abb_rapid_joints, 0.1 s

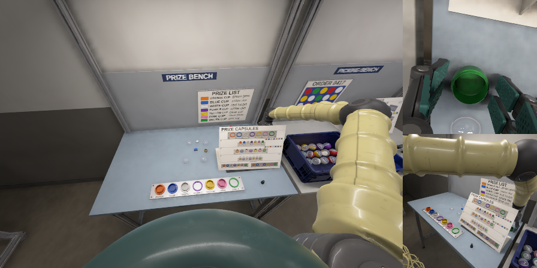R joints 98 53 41 69 113 53 -160, 791 -617 28, 0 0 -100, 24 97 0, 65. Torso joints 836. Base. Camera 130 -15 826, 69 -12 -71, -17 -99 0
MoveAbsJ [97.7,53.2,40.6,69.4,113.4,52.6,-160.0], vmax, fine, tool0;
g_MoveTo 65.4;
Set_torso [836.4];
Set_base [0.0,0.0,0.0];

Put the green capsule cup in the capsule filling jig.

MoveAbsJ [97.7,53.2,40.7,69.4,113.5,52.7,-160.0], vmax, fine, tool0;
g_MoveTo 42.4;
Set_base [0.1,0.0,0.0];
